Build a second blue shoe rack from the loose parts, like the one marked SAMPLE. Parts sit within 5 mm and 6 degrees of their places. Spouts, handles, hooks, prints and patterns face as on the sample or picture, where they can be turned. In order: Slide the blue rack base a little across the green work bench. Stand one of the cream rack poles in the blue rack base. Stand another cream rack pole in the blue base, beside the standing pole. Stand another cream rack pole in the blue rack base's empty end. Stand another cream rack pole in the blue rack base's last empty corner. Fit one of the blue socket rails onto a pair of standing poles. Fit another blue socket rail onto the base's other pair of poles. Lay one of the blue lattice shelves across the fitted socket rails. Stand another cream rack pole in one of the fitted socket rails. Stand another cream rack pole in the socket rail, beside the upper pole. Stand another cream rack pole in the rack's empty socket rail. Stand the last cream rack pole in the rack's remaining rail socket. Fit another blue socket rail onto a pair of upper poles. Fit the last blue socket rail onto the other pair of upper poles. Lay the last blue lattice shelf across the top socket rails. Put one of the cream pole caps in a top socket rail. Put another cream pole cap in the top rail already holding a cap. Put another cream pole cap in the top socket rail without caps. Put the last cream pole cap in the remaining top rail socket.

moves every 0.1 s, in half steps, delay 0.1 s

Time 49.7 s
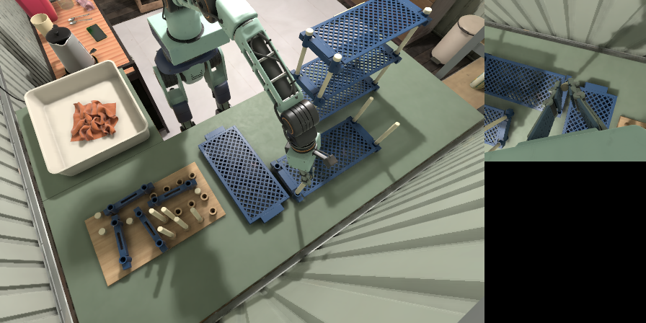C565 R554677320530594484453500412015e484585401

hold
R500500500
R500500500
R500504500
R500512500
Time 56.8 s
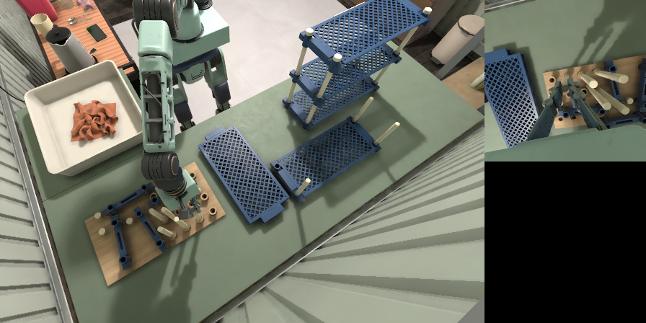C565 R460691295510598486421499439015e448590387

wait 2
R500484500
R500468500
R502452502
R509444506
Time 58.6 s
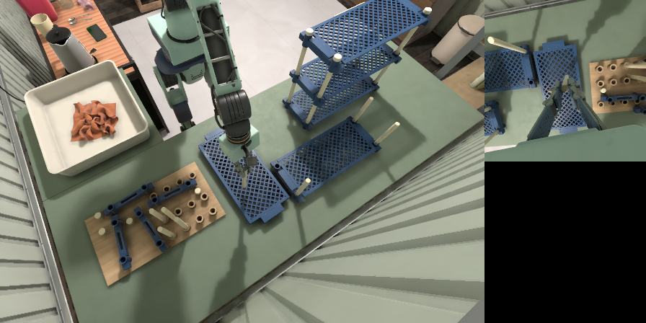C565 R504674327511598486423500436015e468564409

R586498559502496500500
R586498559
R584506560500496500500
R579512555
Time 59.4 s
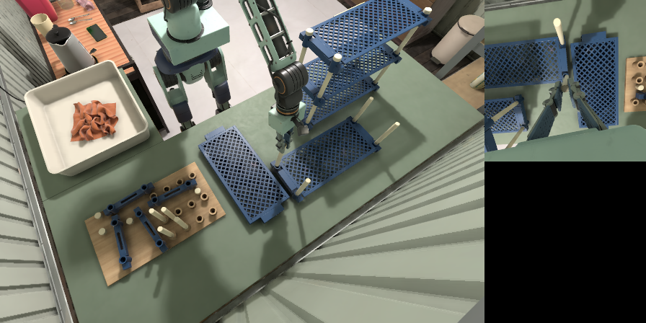C565 R536678349511598487426499433015e484563419

hold
hold
R500510500
R500520500
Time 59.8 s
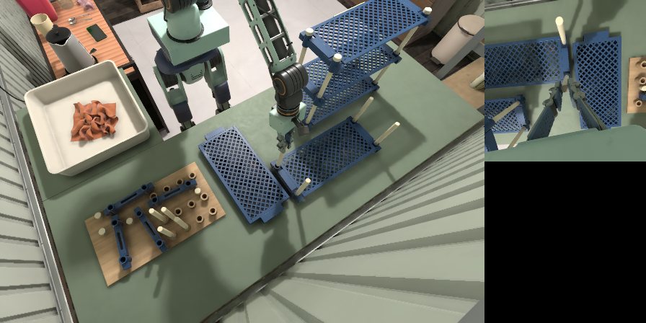C565 R537678350512598487426500433015e484563419

R500522500498500502500
R500518498
R500522500500500500500
R498528500
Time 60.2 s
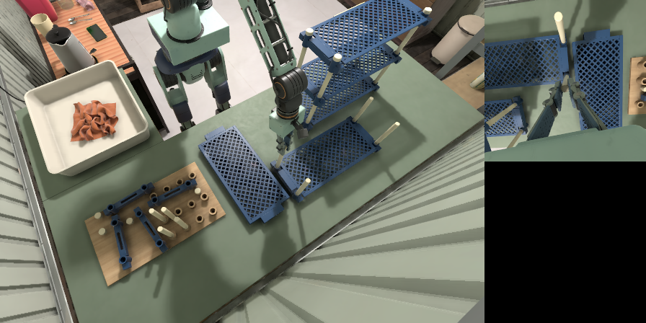C565 R537682350511598487426499433015e485565418

R498532500
R500532502500500502500
R500528502502500502500
R498524502502500502500
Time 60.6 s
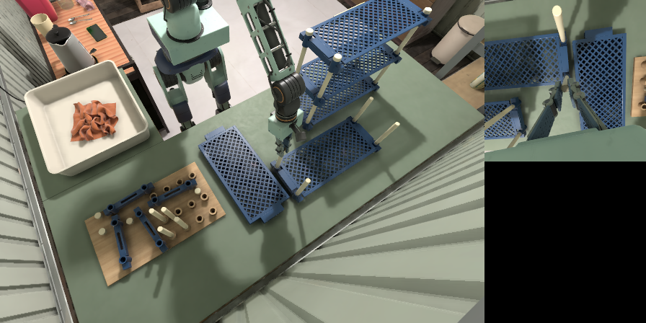C565 R537687350511598487426499433015e486567417

R496524503
hold
hold
R498514500
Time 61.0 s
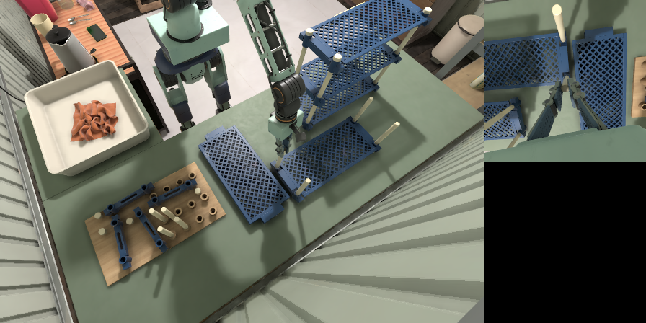C565 R537687350511598487426500433015e486568416

R500506500500500500515
R500504500
hold
hold
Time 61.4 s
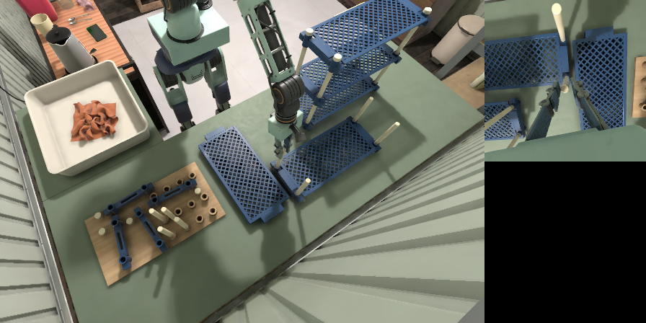C565 R537688350511598487426500433030e486567417

hold
hold
R500476500
R500452500
R500442500
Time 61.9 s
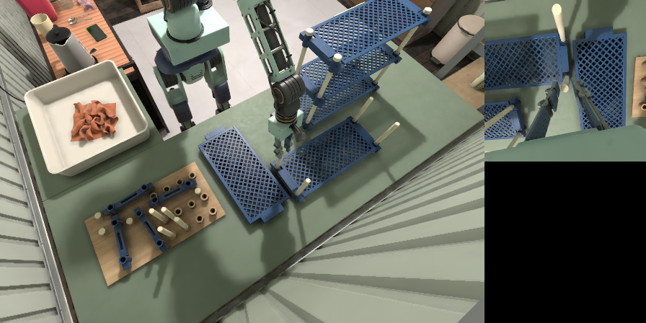C565 R537686350511598487426500433030e486567417

R500450500
R500468500
R500490500
hold
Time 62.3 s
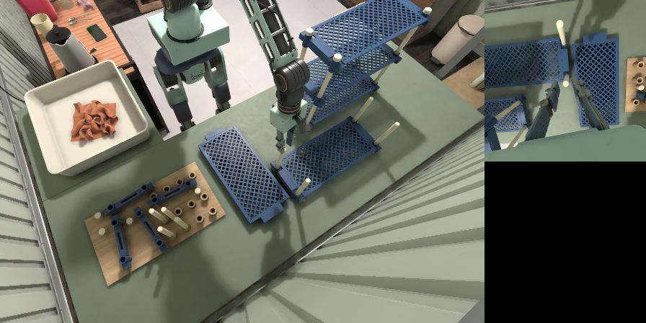C565 R537675350512598487426500433030e483562420

R500502500500500500470
hold
hold
hold
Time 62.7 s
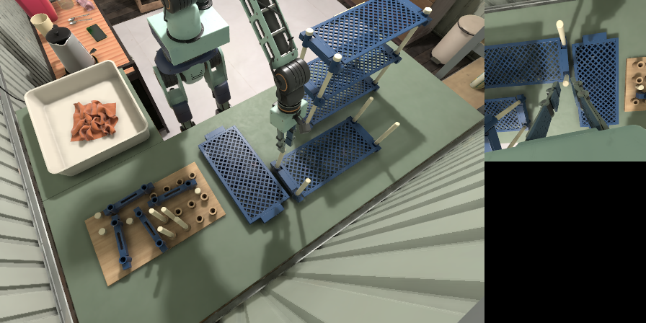C565 R537675350512598487426500433022e483562420

hold
hold
hold
R505500495
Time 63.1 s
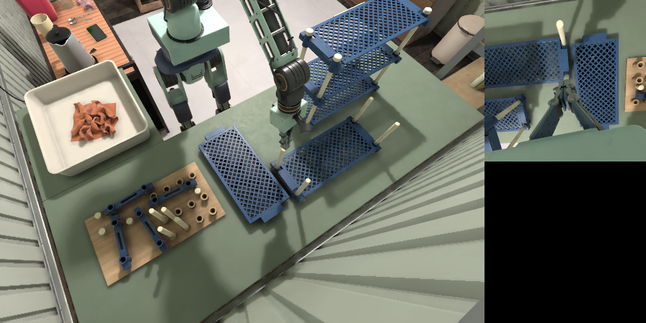C565 R537675350512598487426500433000e483562420

R508502490
R507508492
R504514497
R500518500
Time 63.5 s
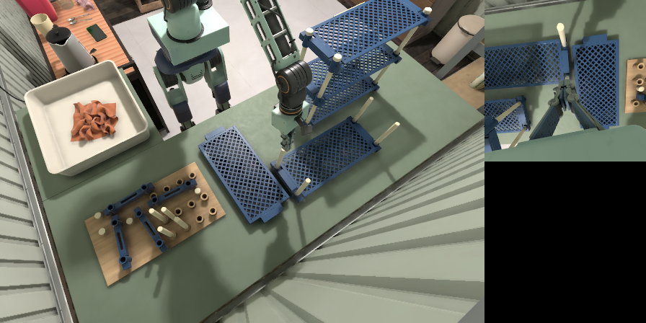C565 R538676348511598487426500433000e484564419

R498520502502500502500
R498520502
R500520500
R498518500
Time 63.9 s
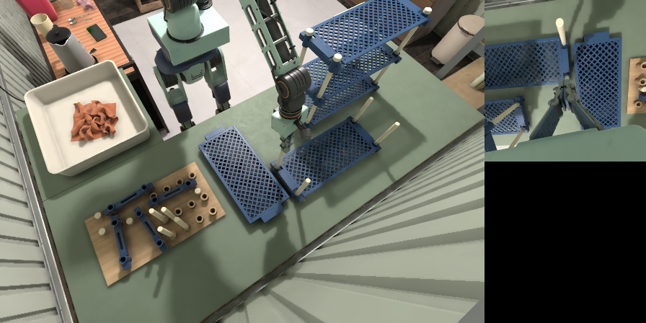C565 R538680349511599488426500433000e485566418

R498524502502500502500
R498534502
R497542505503500504500
R497544505
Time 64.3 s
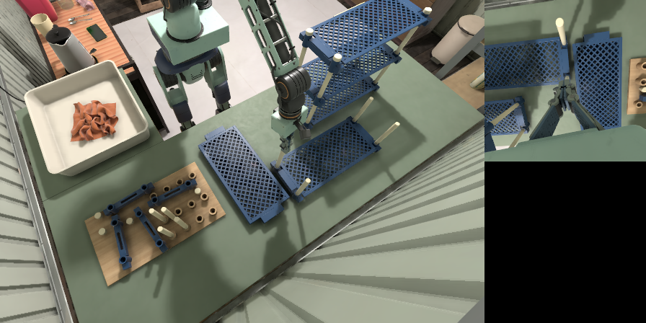C565 R538680348511599488426500433000e486566417

hold
hold
R500524500502500500500
R502504498500500498500
R503490495498500498500
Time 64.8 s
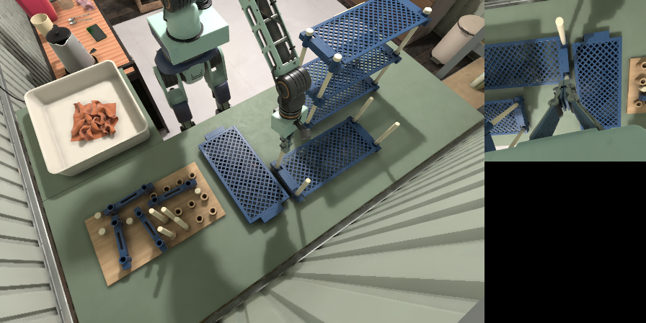C565 R538680349511599488426500433000e486566417

R502478498498500498529
R500474500
R500478500
R500490500
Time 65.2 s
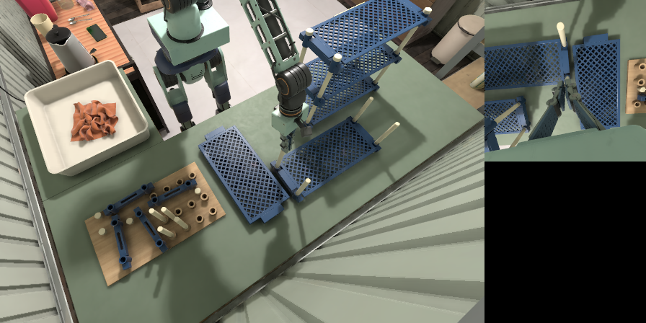C565 R538676348512598487426500433009e484564419

hold
hold
hold
R487494497
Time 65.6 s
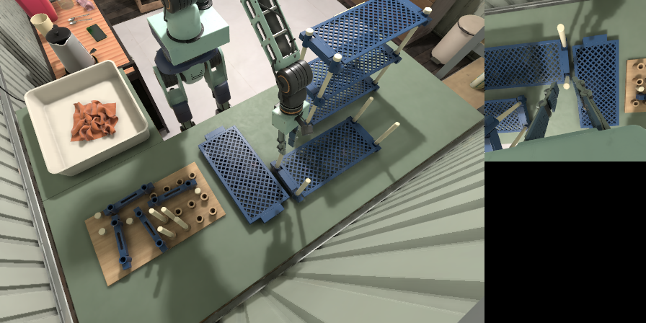C565 R538675348512598487426500433035e484563419

R468490493500496502500
R440496486501490504500
R418508480501482506506
R405516477500476510500
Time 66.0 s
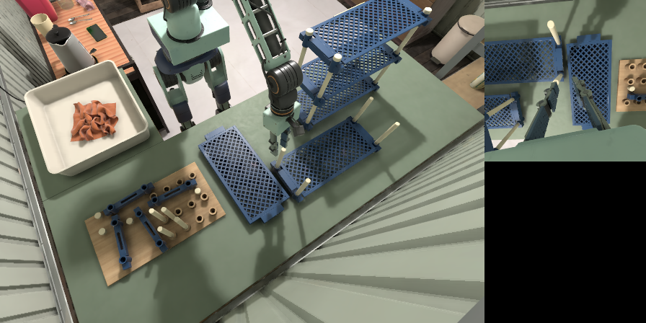C565 R529674346510599488430498429035e480561419

R401520476501472512500
R403522478502472512500
R401524478502472512500e472504481
R399524478501470512500
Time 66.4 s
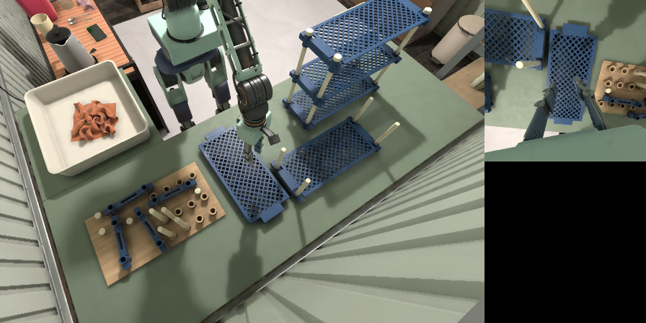C565 R507679341504599490447494416041e472561414

R403522478501472512500
R401524478501472514500
R401524478501472514500
R403524478502472512500
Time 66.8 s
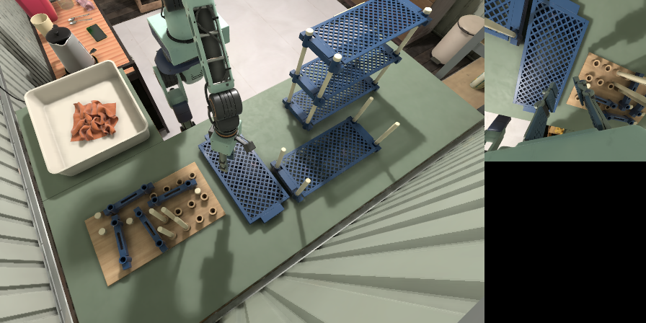C565 R485684336497600491468490406041e465562410

R403524478502472512500
R399524476501470512500
R403522478501470512500
R401522478501472512500
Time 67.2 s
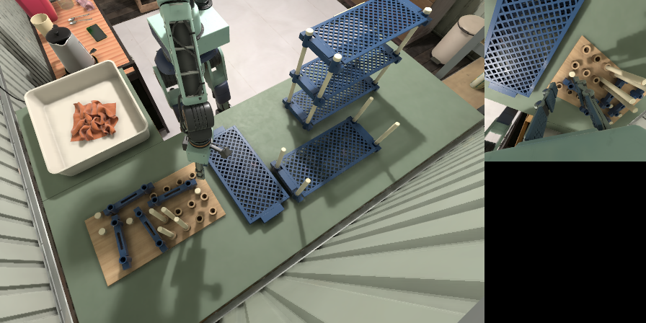C565 R463689331490599491490490401041e456564405

R403522476501472512500
R403524478501472512500
R401524476501470512500
R401522476501470512500
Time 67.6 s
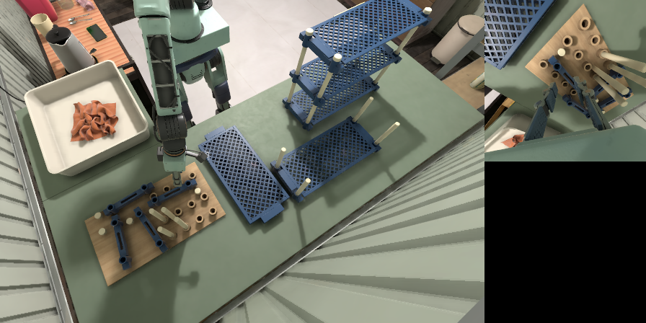C565 R441694325484598489513491401041e448568400

R403522478501472512500
R403522478499472513500
R401524478501472512500
R401524478501470512500
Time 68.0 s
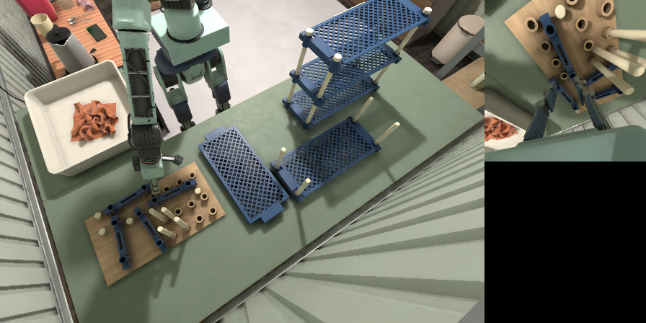C565 R419699320478596485536494407041e439572397

R401526478501472512500
R406530479501474512500
R414534479500478510500
R441534484499488506500
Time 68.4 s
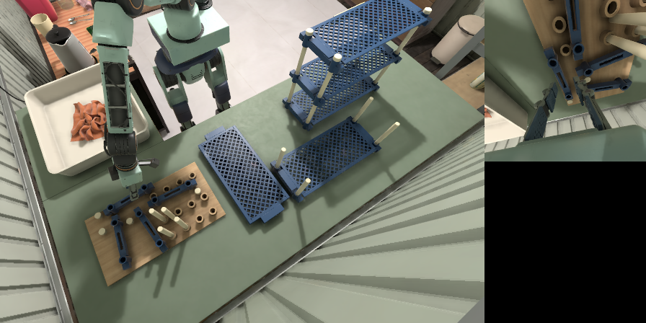C565 R398706316473594481555499416041e428579393

R463532491498494502500
R487518497
hold
R502500500
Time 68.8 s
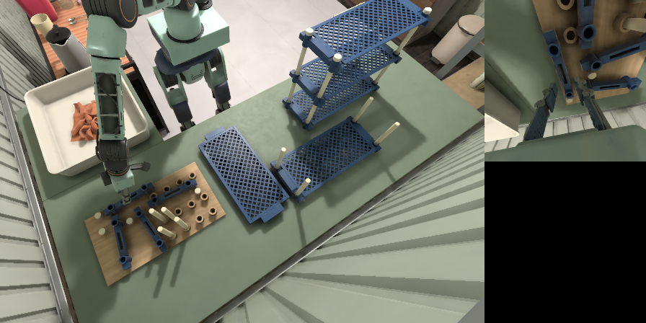C565 R391711314472594480558500419041e423585391

hold
hold
hold
R500518502
R501538504
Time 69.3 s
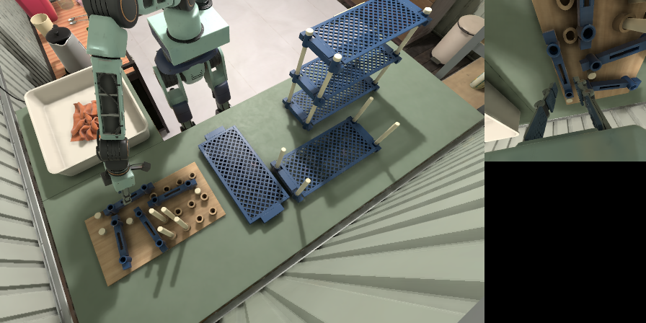C565 R391711314472594480558500419041e423585391

R500552502
R498554502
R498540500
R500520500
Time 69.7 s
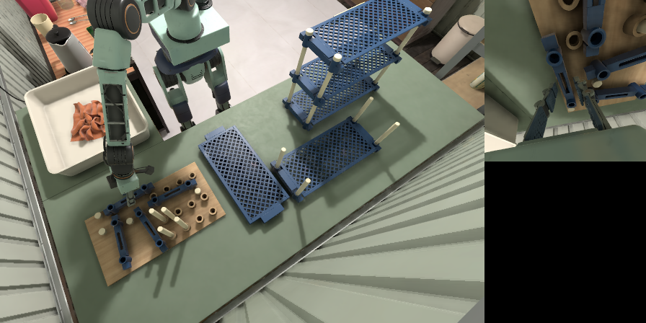C565 R391721314472594480558500419041e423592388

R502508500
hold
R500500500
R500500500500502500460
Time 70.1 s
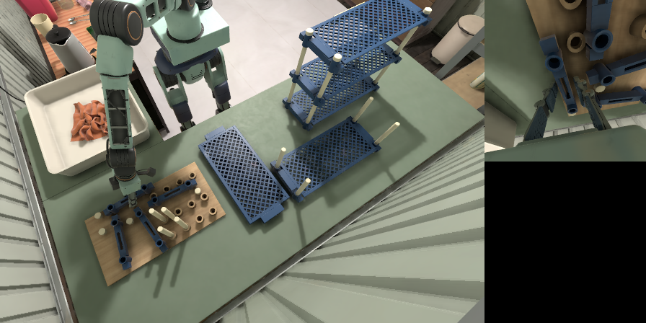C565 R391724314472594480558500419041e423594387

R500500500
hold
hold
hold
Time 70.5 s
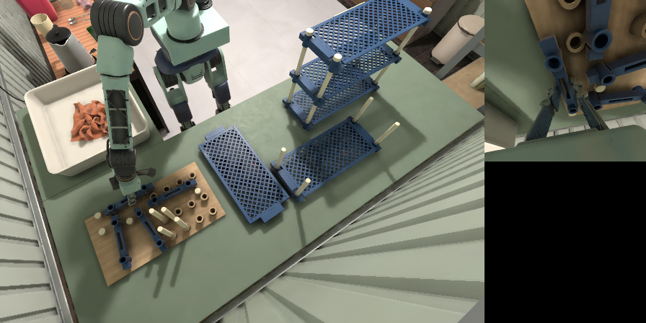C565 R391724314472594480557500418023e424594387

hold
hold
hold
R500488500
R500474500
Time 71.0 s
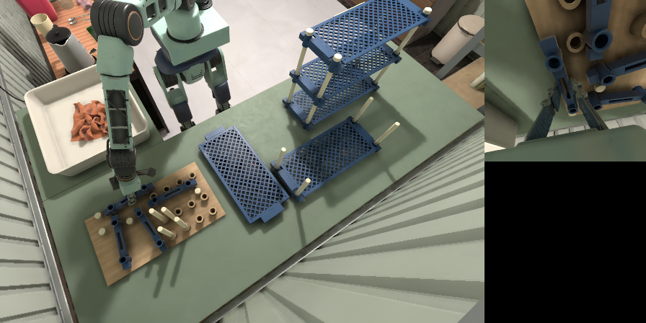C565 R391724314472594480557500418022e424594387

R500458500
R500450500
R500454500
R500464500
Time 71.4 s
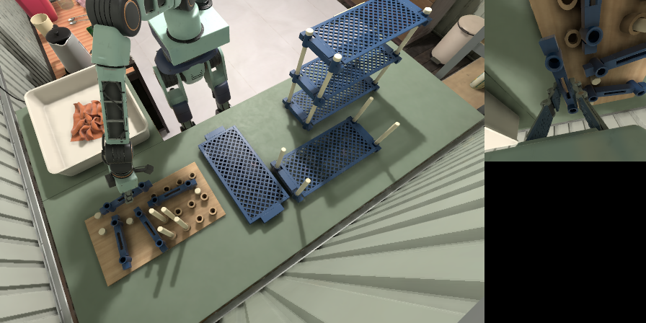C565 R391716314472594480557499418022e423588390

R500480500
hold
hold
hold
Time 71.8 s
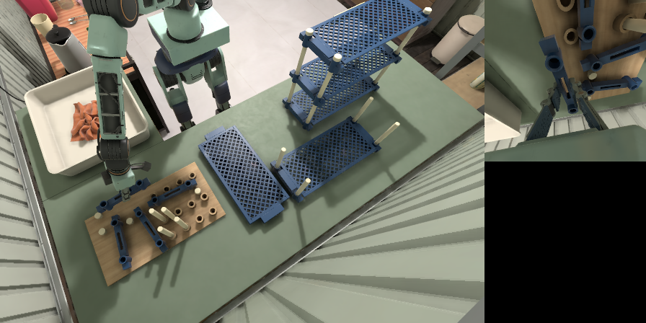C565 R391711314472594480557500418022e423585391

hold
B500502500
B500506500
B500513500
B500519500
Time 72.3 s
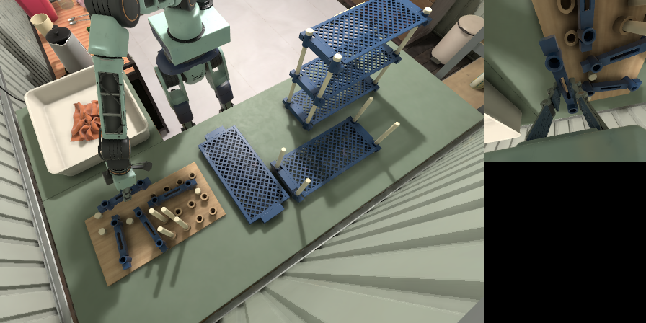C565 R393711315472594480557500418022e424585392

B500525500
B500529500
B500532500
B501533500
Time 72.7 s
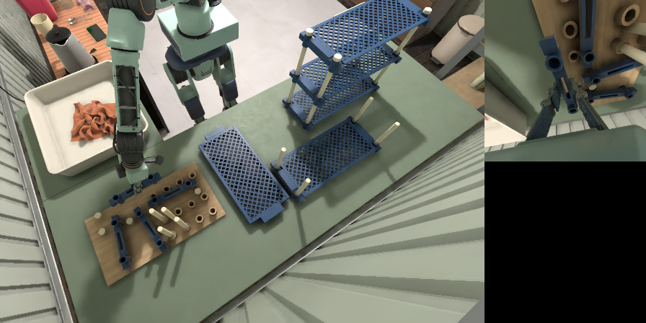C565 R402711321472594480557500418022e433585397

B501534500
B500533500
B500530500
B500526500
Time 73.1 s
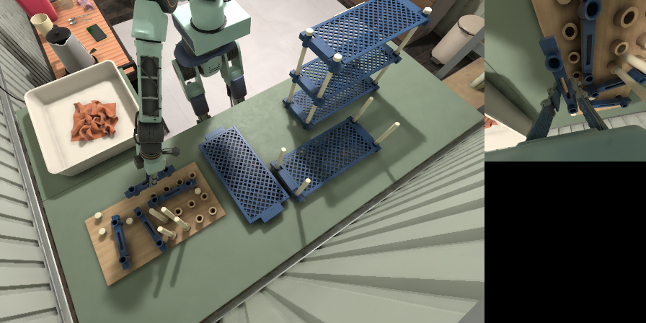C565 R415711329472594480557500418022e445585405

B500522500
B500517500
B500511500
hold
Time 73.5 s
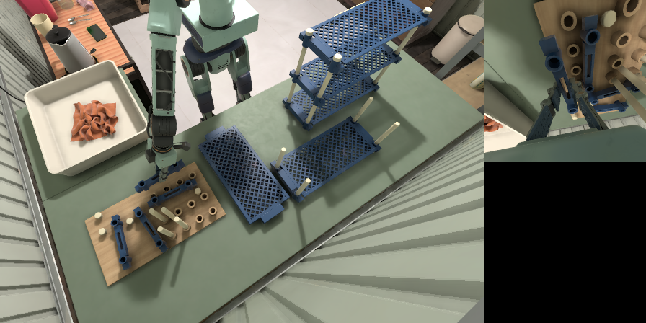C565 R422711334472594480557500418022e454585411

hold
hold
hold
hold
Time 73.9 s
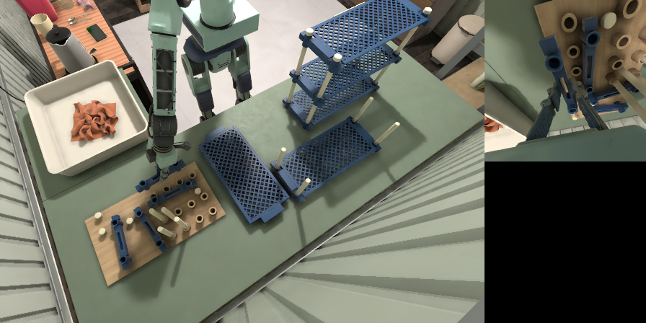C565 R423711334472594480557500418022e454585411

R521492502
R544484505500498500500
R573474507500492500500
R590468510500488500500
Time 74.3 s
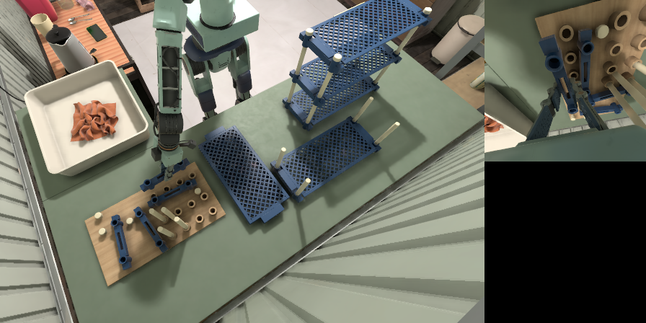C565 R429709335472594479559499419022e457583412

R600464510502482500500
R600464510502480500500
R600464510500478500500
R604464511500476500500
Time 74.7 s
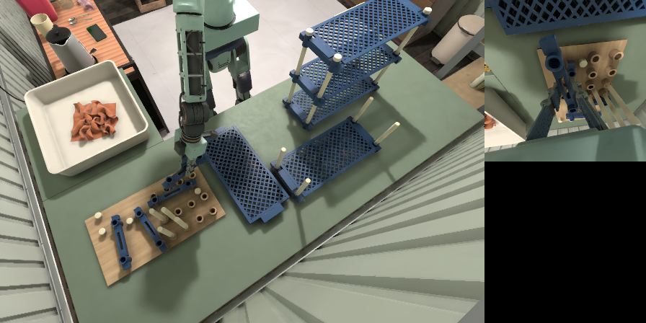C565 R451701337476594476569499428022e467574416

R602464511502476500500
R600464510502478500500
R602464509500478500500
R600464510500478500500
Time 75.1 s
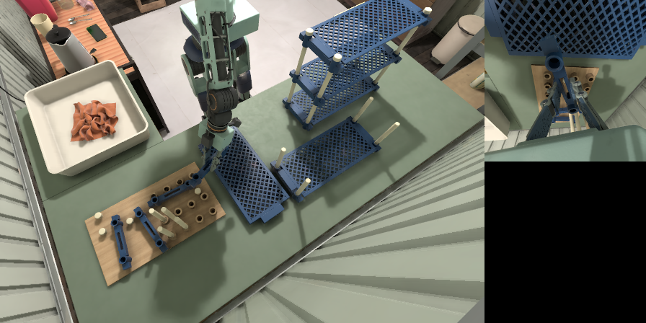C565 R474693339480594472581500441022e476567421

R601466511502478500500
R600466510500478498500
R604464509500476498500
R600464510500476500500
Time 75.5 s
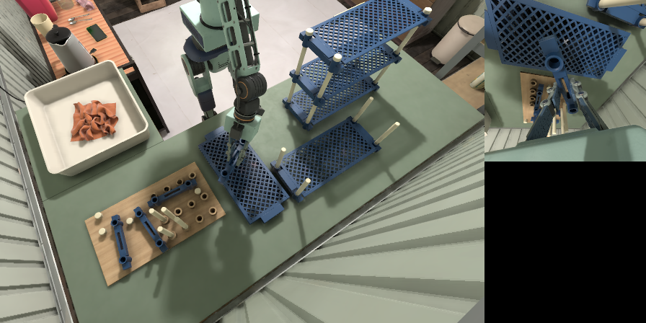C565 R496685342485594469590500456022e483563426

R600464510500478500500
R601468513500478500500
R603468515500476500500
R603470515500476500500
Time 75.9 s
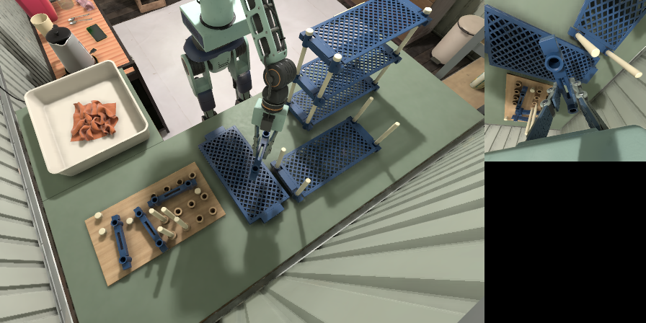C565 R519678345491594467596500473022e489561429

R604472517500478498500
R603474521500478498500
R603476523500476500500
R603478525500476500500
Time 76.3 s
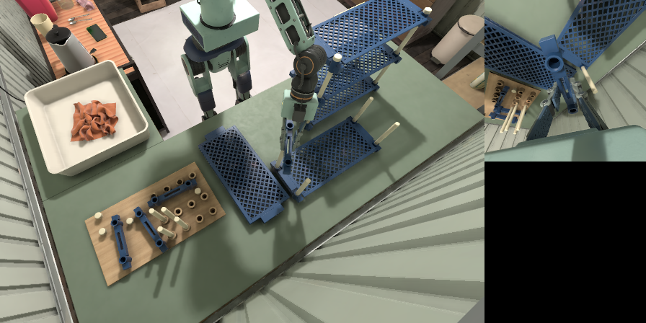C565 R542672349497594466599500490022e495561431

R602482528500478498500
R603486531500478498500
R601486532500478500500
R606488535500476500500
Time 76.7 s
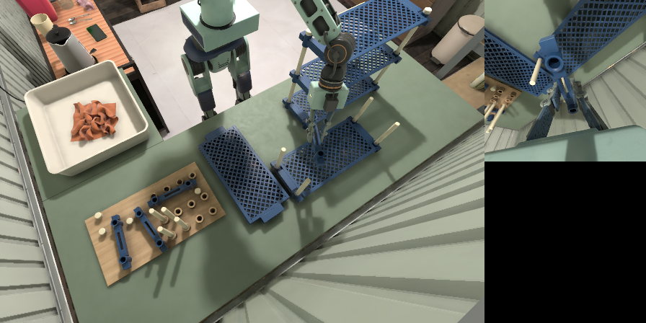C565 R564668355503594466600500507022e502563431

R602492536500476498500
R600492538500476498500
R599494541500478500500
R601498542500478500500
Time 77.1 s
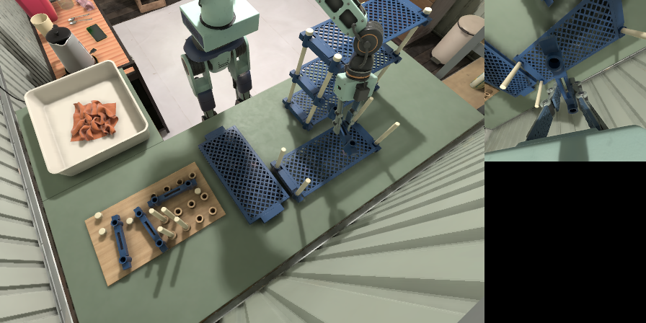C565 R587666364509594467597500525022e511568432

R599500542500476498500
R597498543500476498500
R599498544500478498500
R599502542500478498500
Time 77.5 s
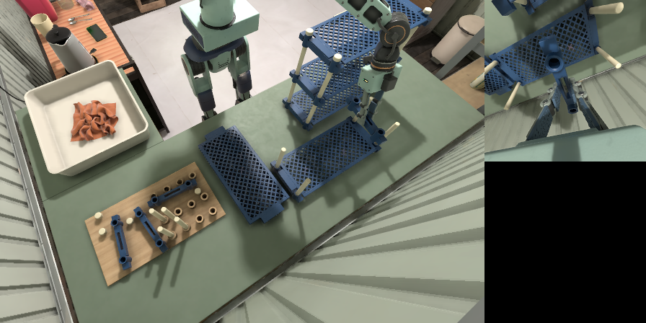C565 R609666373514594469591500542022e522575433

R599508542500480498500
R590514540500486498500
R565522529498492498500
R538526514
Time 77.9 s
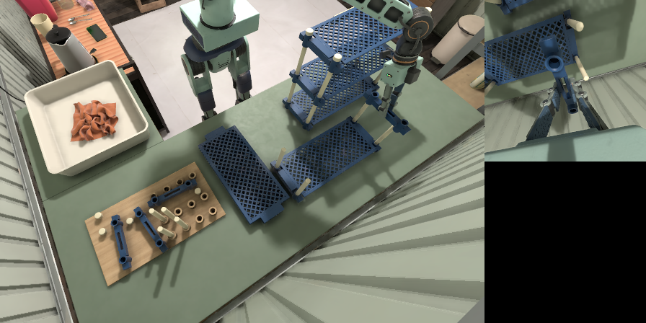C565 R629668382518594471585499553022e535587436

R515516505
hold
R500500502502500500500
R500500500
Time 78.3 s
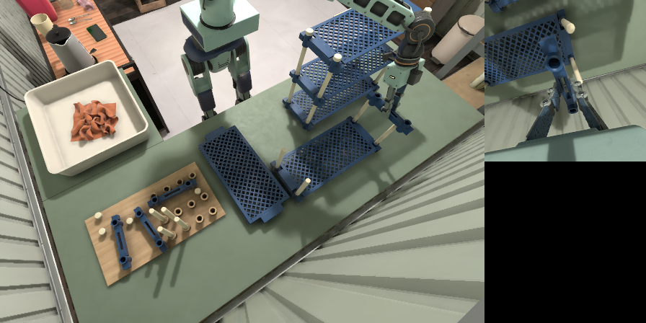C565 R632671384519594471585500553022e539592438

hold
R500498502
R505500513
R512502526
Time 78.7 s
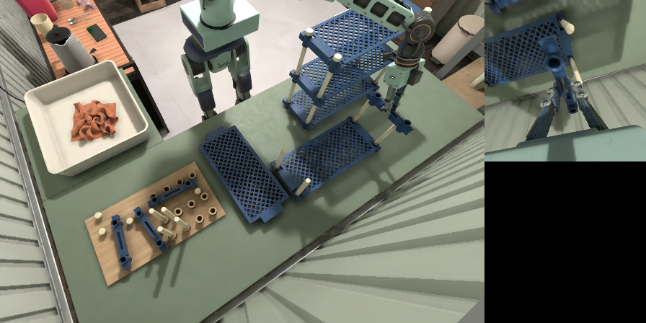C565 R632671384519594471585499553022e539593438

R519506541498500500500
R522510548
R516516536
R508518517
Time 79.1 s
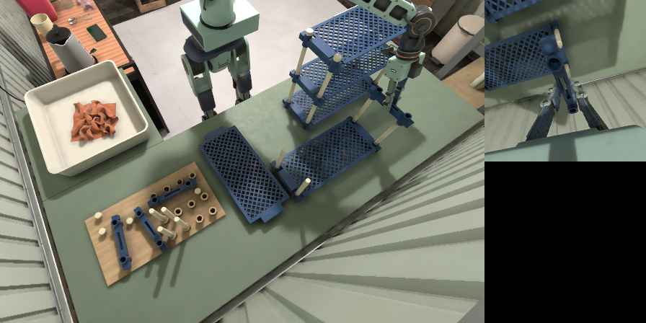C565 R637673393519594471585500553022e541592442

R501514504
R500508502
R500506500
R500506500
